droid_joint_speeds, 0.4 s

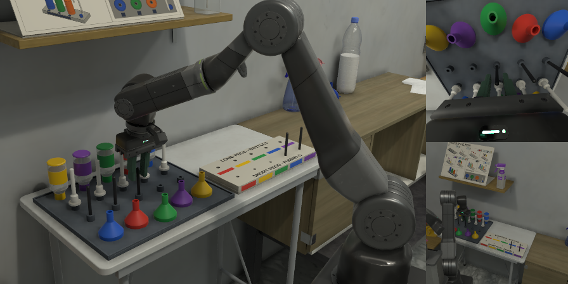R joints -17 42 72 -5 59 29, 646 95 83, 13 -3 -99, 18 98 0, 26. Torso joints 308. Base. Camera -124 902 641, 51 -76 -39, -82 -57 2

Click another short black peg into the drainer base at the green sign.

[0.00, 0.03, 0.02, 0.00, -0.05, 0.01, 1.00, 0.000, 0.000, 0.000, 0.000]
